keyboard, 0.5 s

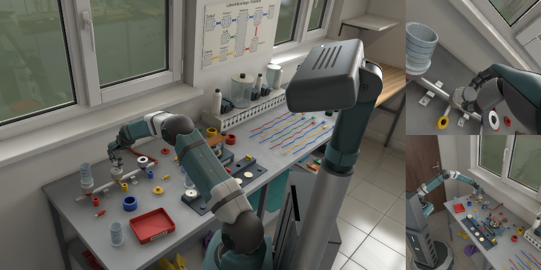R -330 892 1176, 0 100 0, -63 0 77, 35, tips 15 20 124, 21 70 125, 4 70 125. Base. Camera 1025, 3 53 85, 100 -5 0

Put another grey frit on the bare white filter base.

> a3 f6 w1 x15
